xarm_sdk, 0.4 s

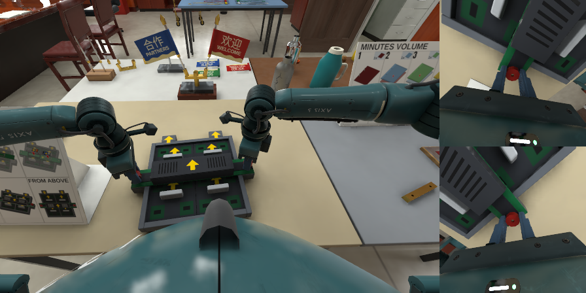R 418 -87 54, 0 0 -100, 94 -34 0, 27. L 373 239 54, 0 0 -100, -93 -37 0, 26. Base. Head 0 49. Camera 107 0 477, 66 0 -75, 0 -100 0
right.set_servo_cartesian([417.7, -87.2, 54.2, -180.0, 0.2, 70.3])
right.set_gripper_position(208)
left.set_servo_cartesian([373.1, 239.2, 53.5, 179.9, 0.2, -68.1])
left.set_gripper_position(202)
base.move(0.0, 0.0, 0.0)
head.move(-0.1, 48.6)

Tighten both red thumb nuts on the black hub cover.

right.set_servo_cartesian([418.9, -87.3, 54.3, -180.0, 0.1, 20.3])
right.set_gripper_position(0)
left.set_servo_cartesian([373.9, 239.5, 53.5, 179.4, 0.1, -118.1])
left.set_gripper_position(0)
base.move(-0.1, 0.1, 0.0)
